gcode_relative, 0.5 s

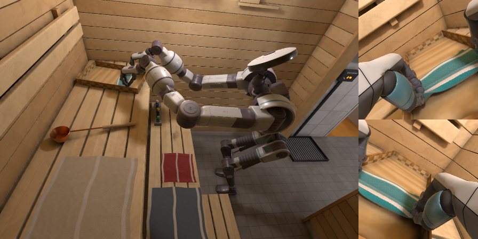R 1008 -244 492, 23 4 -97, 97 0 23, 0, tips 20 48 152, 31 59 154, 6 63 154. L 1003 -48 493, 22 -4 -98, -98 0 -22, 0, tips 23 -45 153, 30 -65 154, 5 -61 154. Base. Camera 593 1005 1230, 1 -72 -69, -99 -11 11

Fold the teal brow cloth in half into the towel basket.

T1 G91 G1 X-17.0 Y0.3 Z-15.8 A0.0 B5.2 C0.0 S0.0
T2 G91 G1 X-17.4 Y-0.3 Z-15.5 A-0.3 B4.9 C0.0 S0.0
